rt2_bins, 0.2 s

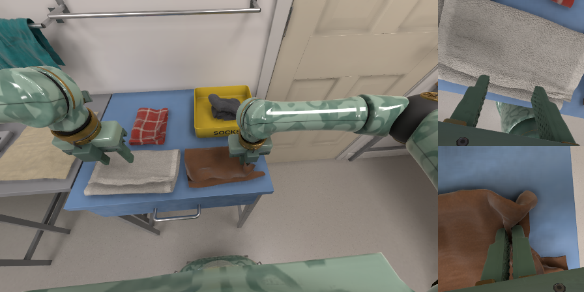R 433 -111 815, 8 0 -100, 0 -100 0, 6. L 410 232 915, 8 -1 -100, 1 -100 1, 50. Base. Head -5 55. Camera 172 -6 1280, 57 -5 -82, -9 -100 0

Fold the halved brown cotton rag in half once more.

0 127 129 135 128 128 128 238 128 128 128 128 128 128 139 128 128 128 128 128
